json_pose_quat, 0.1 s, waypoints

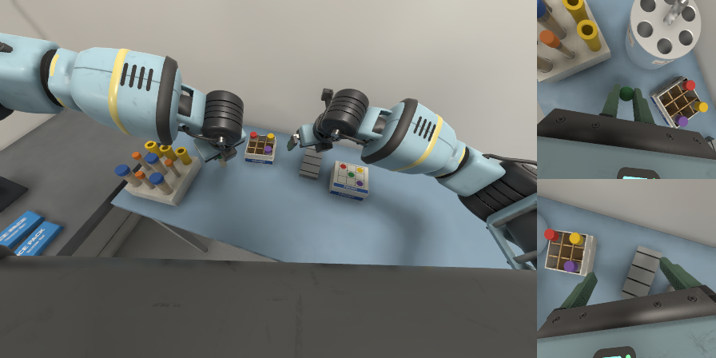R 583 -112 93, 48 13 -87, 26 -97 0, 110. L 524 151 108, 38 30 -87, 63 -78 1, 23. Base. Head 1 57. Camera 184 2 497, 55 1 -84, 3 -100 0
{"right": {"position": [0.583, -0.112, 0.093], "rotation": [0.033, -0.958, -0.126, -0.255], "gripper": 0.110}, "left": {"position": [0.524, 0.151, 0.108], "rotation": [0.080, -0.912, -0.326, -0.238], "gripper": 0.023}, "base": [0.000, 0.000, 0.000], "head": [0.026, 0.991]}

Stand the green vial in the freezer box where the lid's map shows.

{"right": {"position": [0.528, -0.209, 0.089], "rotation": [-0.012, -0.965, 0.047, -0.259]}, "left": {"position": [0.592, 0.076, 0.131], "rotation": [0.010, -0.965, -0.073, -0.252], "gripper": 0.020}, "base": [0.000, 0.001, 0.001], "head": [0.032, 0.990]}
